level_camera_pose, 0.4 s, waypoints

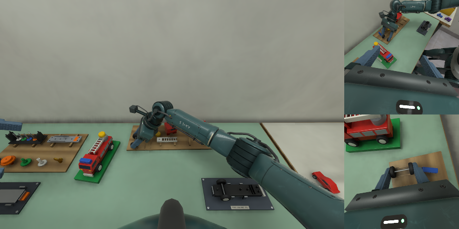R -161 478 400, -61 79 -1, -2 -1 100, 57. L -335 231 175, 73 57 38, 43 6 -90, 110. Base. Head 0 40. Camera 509, 0 64 77, 100 0 0
R460619350439579499498499600057 L416558294573557538543506410110 B500500500 E500500

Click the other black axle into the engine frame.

R493608334439579499498499600046 E501500
